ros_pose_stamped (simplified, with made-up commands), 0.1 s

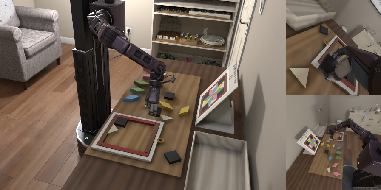R 543 -386 97, -1 8 -100, 22 -97 -8, 52, tips 13 6 105, 20 71 106, 5 71 105, -9 34 52, -18 33 47. Base. Camera 920 -1322 824, -36 76 -54, 89 45 3
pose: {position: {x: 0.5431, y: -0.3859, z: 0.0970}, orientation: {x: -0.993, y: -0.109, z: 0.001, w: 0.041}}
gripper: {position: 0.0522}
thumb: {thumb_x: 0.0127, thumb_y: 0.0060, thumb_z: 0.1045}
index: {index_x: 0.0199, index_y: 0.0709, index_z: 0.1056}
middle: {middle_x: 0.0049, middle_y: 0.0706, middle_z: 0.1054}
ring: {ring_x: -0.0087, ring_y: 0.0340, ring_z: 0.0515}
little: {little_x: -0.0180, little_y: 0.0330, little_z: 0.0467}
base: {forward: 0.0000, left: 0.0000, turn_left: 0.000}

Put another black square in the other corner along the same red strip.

pose: {position: {x: 0.5353, y: -0.4326, z: 0.0840}, orientation: {x: -0.995, y: -0.096, z: 0.001, w: 0.041}}
gripper: {position: 0.0372}
thumb: {thumb_x: 0.0127, thumb_y: 0.0098, thumb_z: 0.1046}
index: {index_x: 0.0196, index_y: 0.0700, index_z: 0.1056}
middle: {middle_x: 0.0048, middle_y: 0.0687, middle_z: 0.1047}
ring: {ring_x: -0.0089, ring_y: 0.0341, ring_z: 0.0514}
little: {little_x: -0.0176, little_y: 0.0330, little_z: 0.0465}
base: {forward: 0.0001, left: -0.0001, turn_left: 0.000}
